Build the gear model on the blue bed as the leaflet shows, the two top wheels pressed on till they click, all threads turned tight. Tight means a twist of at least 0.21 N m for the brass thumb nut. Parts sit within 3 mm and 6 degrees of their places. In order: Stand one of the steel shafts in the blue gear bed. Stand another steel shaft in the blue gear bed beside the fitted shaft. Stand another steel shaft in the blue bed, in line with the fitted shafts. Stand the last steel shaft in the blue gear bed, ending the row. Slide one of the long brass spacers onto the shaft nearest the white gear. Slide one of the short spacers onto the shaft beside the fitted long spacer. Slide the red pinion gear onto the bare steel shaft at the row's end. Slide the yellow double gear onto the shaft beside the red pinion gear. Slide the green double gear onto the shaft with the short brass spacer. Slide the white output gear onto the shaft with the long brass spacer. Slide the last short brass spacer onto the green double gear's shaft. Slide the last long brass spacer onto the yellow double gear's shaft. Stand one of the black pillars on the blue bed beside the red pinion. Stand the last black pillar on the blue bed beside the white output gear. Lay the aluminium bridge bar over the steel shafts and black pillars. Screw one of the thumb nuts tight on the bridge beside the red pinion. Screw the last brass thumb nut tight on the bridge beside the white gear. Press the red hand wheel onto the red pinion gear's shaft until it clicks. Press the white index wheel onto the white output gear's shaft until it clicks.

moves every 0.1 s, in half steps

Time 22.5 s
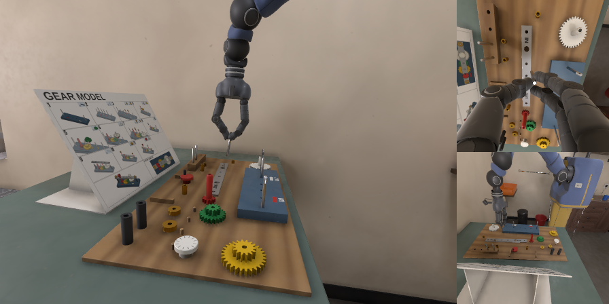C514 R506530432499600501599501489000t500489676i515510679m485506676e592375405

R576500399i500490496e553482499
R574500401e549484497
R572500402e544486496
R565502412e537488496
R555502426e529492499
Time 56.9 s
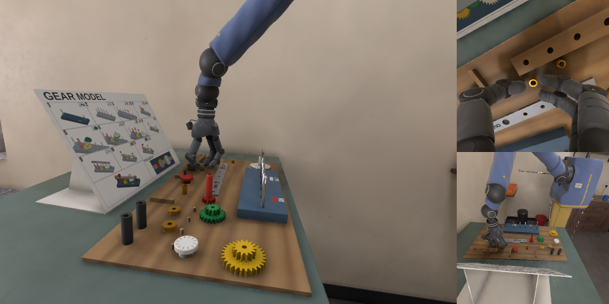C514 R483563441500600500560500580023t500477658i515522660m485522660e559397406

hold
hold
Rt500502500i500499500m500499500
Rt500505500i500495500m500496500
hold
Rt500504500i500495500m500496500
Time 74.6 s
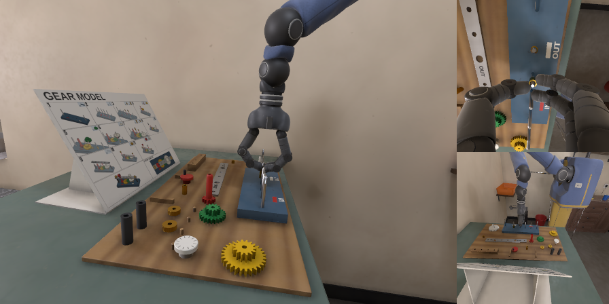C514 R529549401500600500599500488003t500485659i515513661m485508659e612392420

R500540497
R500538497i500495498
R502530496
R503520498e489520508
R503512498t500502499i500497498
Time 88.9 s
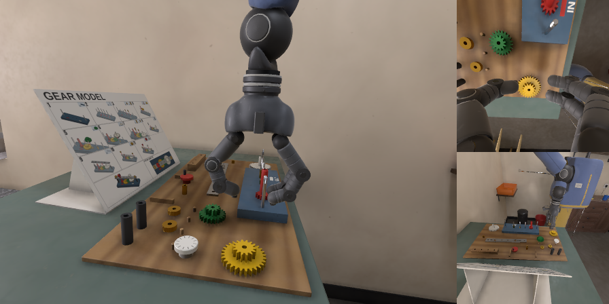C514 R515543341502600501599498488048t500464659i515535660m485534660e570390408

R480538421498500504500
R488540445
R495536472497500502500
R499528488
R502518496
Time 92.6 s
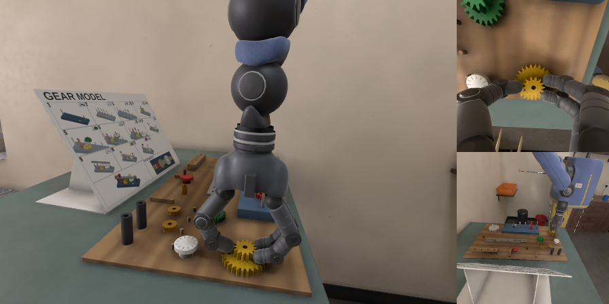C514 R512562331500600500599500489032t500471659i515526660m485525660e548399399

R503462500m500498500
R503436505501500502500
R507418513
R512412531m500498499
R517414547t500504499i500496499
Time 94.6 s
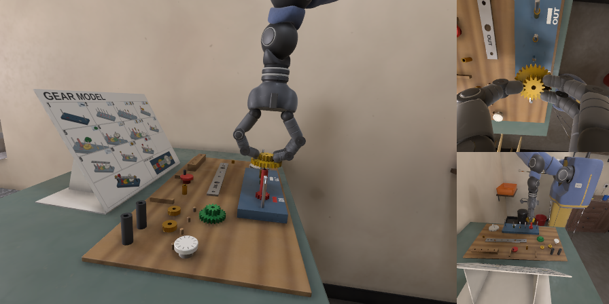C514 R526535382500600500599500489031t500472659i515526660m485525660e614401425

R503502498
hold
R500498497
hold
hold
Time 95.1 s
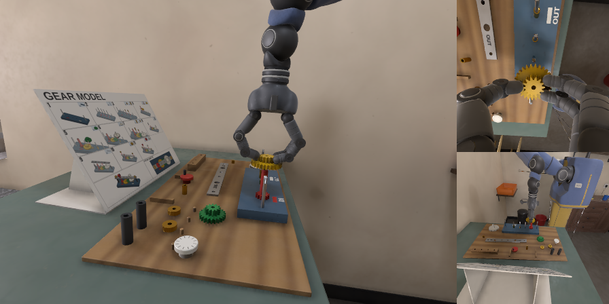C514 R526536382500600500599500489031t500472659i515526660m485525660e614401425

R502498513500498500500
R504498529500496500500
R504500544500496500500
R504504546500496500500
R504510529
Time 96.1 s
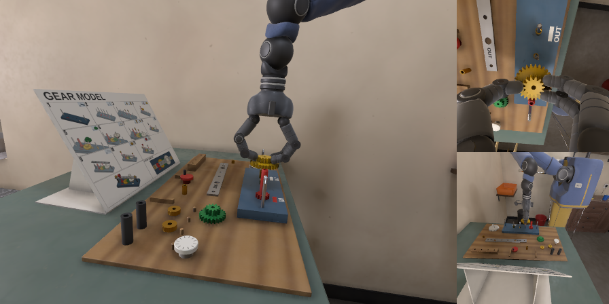C514 R527539392499600500600501493031t500472659i515526660m485525660e619403426

R500498497
hold
R502500499
R502504499
R500508497
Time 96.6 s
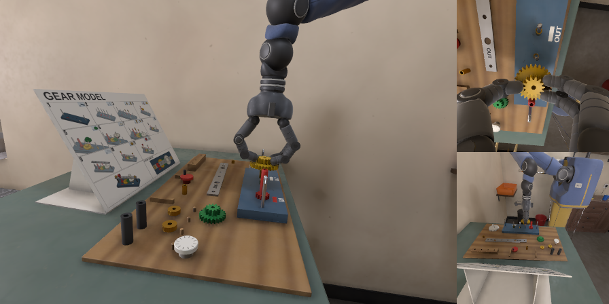C514 R527540392499600500600501493031t500472659i515526660m485525660e618404426

R500508497
R502508499
R503508498
R502508496
R500506497
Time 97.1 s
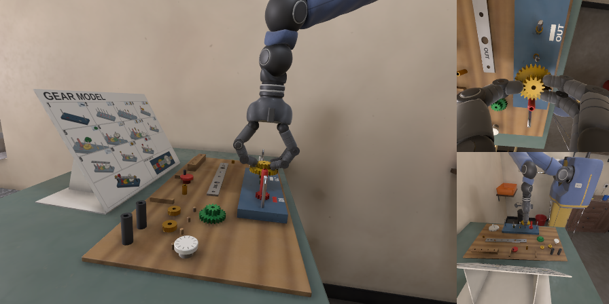C514 R527543392499600500600501493031t500472659i515526660m485525660e617406427

R502506499
R502508499
R503508498
R500508497
R500508497
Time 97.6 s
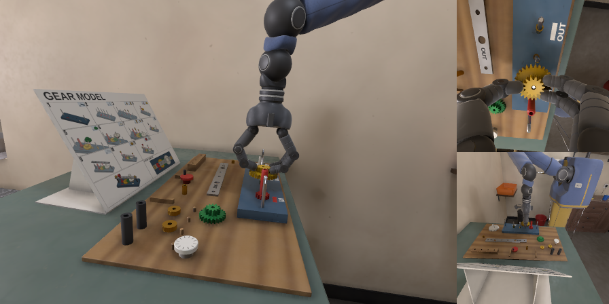C514 R527546392499600500600501493031t500472659i515526660m485525660e616408428

R502508499
R502506499
R502506499
R502508496
R502508496
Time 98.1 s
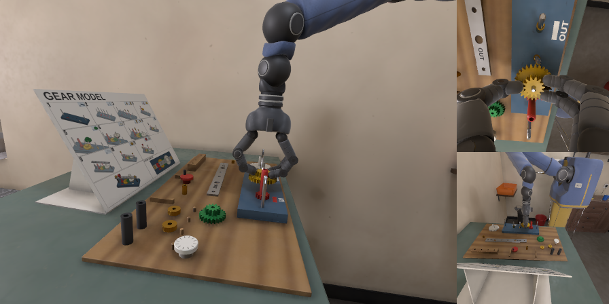C514 R527549392499600500600501493031t500472659i515526660m485525660e615411429

R502508499
R500506500
R500508497
R500508497
R502508499
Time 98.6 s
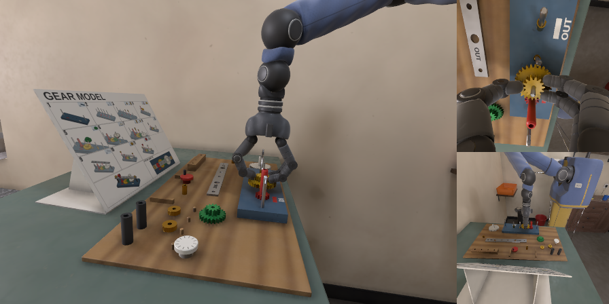C514 R527552392499600500600501493031t500472659i515526660m485525660e614413430

R502506499
R502508496
R500508497
R502508499
R502506499e496504501
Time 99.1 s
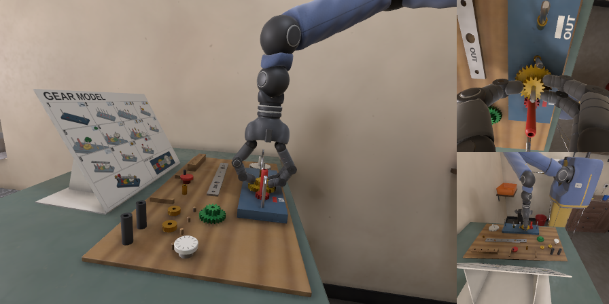C514 R527555392499600500600501493031t500472659i515526660m485525660e614415430

R500506497
R500506497
R502496499
hold
hold
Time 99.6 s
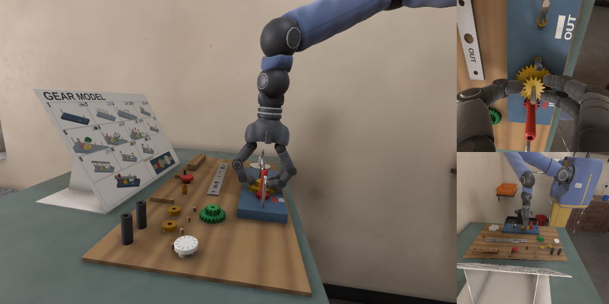C514 R527556392499600500600501492031t500472659i515526660m485525660e613415430

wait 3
Rt500502499
Rt500501500i500498500m500499500
Rt500499500i500501500m500501500
Rt500498500i500502500m500502500
R500498497t500497500i500503500m500504500
Rt500496500i500504500m500504500
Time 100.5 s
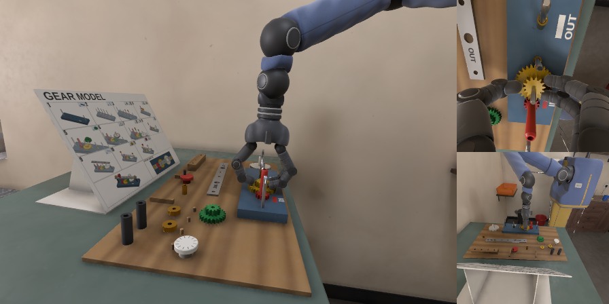C514 R527556392499600500600501493036t500469659i515528660m485527660e613415430

Rt500494500i500508500m500508500
hold
Ri500505500
Ri500501500
R500496497
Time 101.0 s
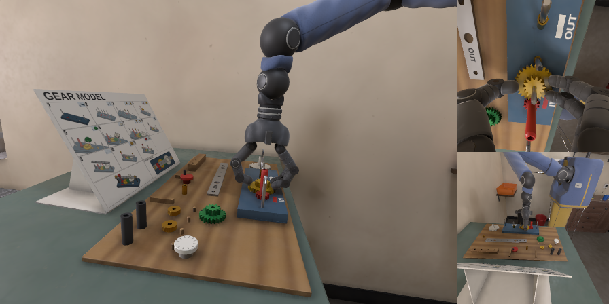C514 R527556392499600500600501493048t500464659i515535660m485534660e613415430

R500484497
R503470498
R503446498
R500424497
R490418485500508500500
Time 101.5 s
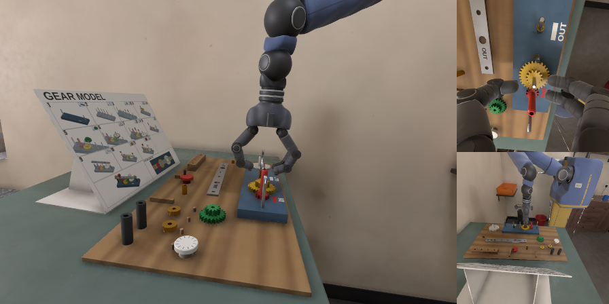C514 R526543391499600500600501492049t500464659i515535660m485534660e616408428

R473424470499520498500t500502500i500498500m500498500
R459452460499526498500t500504499i500497499m500497499e462504498
R454480456499528498500t500501500i500498500m500499500e445516502
R455498454500530500500t500504498i500496499m500496499e435498492
R454500452500530500500t500499500i500500501m500500501e425458470
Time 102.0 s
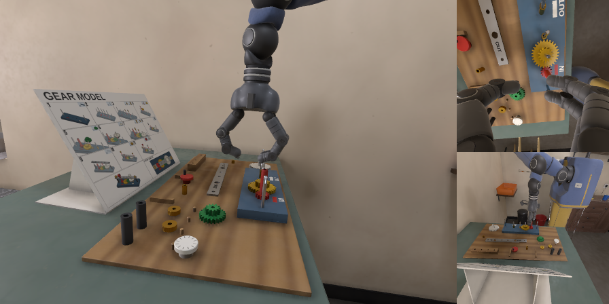C514 R515536381500600500594500467042t500467658i515532660m485532659e605403425

R451506449500528500500t500499500i500501500e415432453
R447510447498528501500t500499501i500501500e407430441
R446520445498532501500e403444439
R444532446500540503500e404480455
R452542453498538504500e419514477
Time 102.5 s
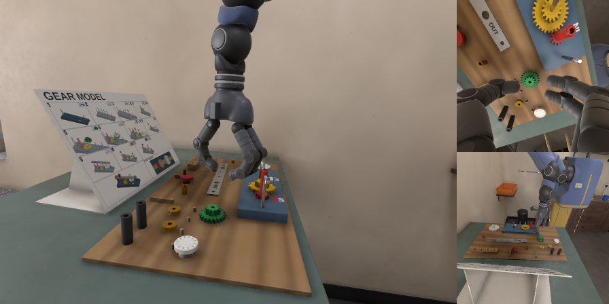C514 R500542367501600501580500440044t500466659i515532660m485532660e578387409

R464548467497524502500e438530493
R482546481497510502500
R494538492500504503500
R499526496
R500516497
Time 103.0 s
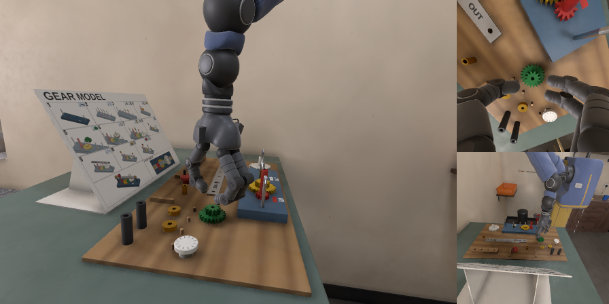C514 R496553363500600500575500433044t500466659i515532660m485532660e566393407

R502508499
R503504500
hold
R502498499
hold
hold
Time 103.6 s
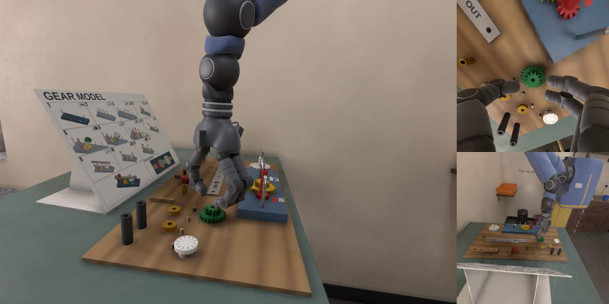C514 R496554363500600500575500433044t500466659i515532660m485532660e565394407

R502508499
R503522498
R503528498
R502528499
R502522499
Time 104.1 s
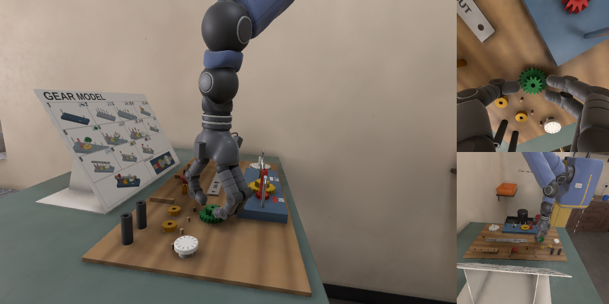C514 R496561363500600500575500433044t500466659i515532660m485532660e562397407

R502514499
hold
hold
Rt500505500i500496500m500496500
Rt500506500i500495500m500495500
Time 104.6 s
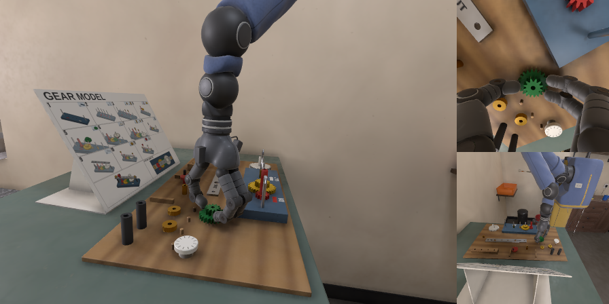C514 R496562363500600500575500433040t500468659i515531660m485531660e561399408

Rt500506500m500495500
Ri500495500m500495500
Rt500502500i500495500m500495500
Rt500502500i500495500m500495500
Rt500503500i500495500m500495500
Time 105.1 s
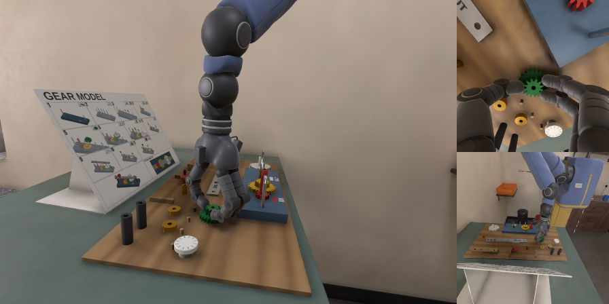C514 R496562363500600500575500433027t500474659i515523660m485523660e561399408

Rt500503500i500495500m500495500
Rt500499500i500500501m500499500
Rt500501499i500499500m500499499
Rt500502498i500499499m500498498
hold
Rt500504499i500497499m500497499
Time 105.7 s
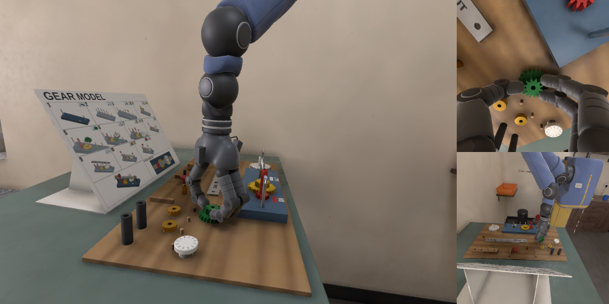C514 R496562363500600500575500433026t500474658i515522660m485522660e561399408

hold
Ri500497499
R503494498
R503480498
R504462499
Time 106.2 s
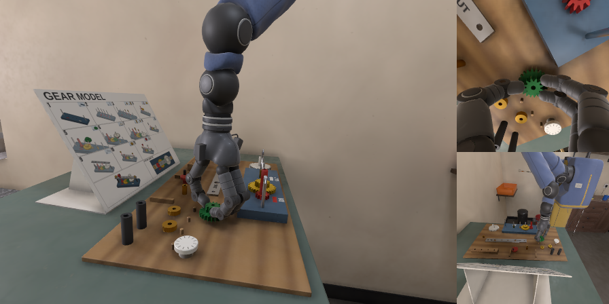C514 R496560363500600500575500433025t500474659i515522660m485522660e562398408

R508434504
R515412511500498500500
R527410525500490500500
R538420536500484500500
R548436547502476499500
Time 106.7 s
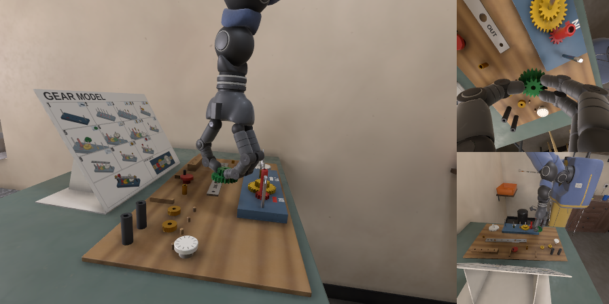C514 R503539370499600499580501440025t500474659i515522660m485522660e580389411

R555454556502470499500e584480514
R563468563500466497500e574458494
R572478569500468497500e568444478
R574482573502472499500e572456483
R566488566503474500500
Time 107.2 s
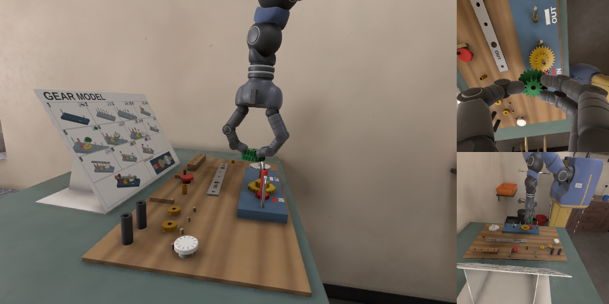C514 R520533388499600499594500465025t500474659i515522660m485522660e603378410

R556494554502474499500
R536500533502476499500
R516504516502482499500
R504506502
R502506499
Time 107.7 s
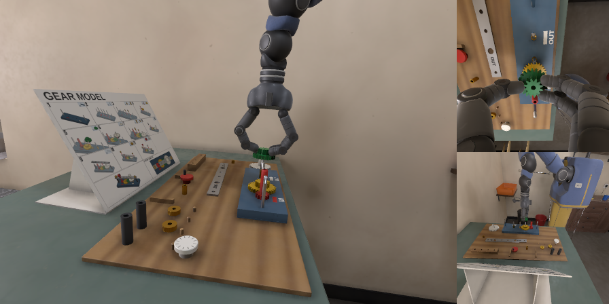C514 R527534395500600499598500480025t500474659i515522660m485522660e611377410

R503504498502500499500
R503502498
hold
R500498497
hold
R502498499
hold
